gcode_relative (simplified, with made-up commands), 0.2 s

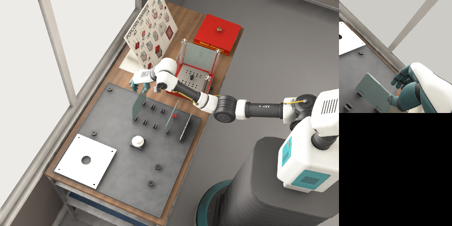R 726 -245 208, 6 0 -100, 100 1 6, 22, tips 15 28 125, 21 65 126, 4 65 125, -12 65 122, -27 68 109. Base. Camera 494 668 1583, 4 -52 -86, -97 -21 8

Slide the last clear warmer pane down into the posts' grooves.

G91 G1 X-0.6 Y-0.5 Z-16.8 A0.0 B0.0 C0.0 S21.7
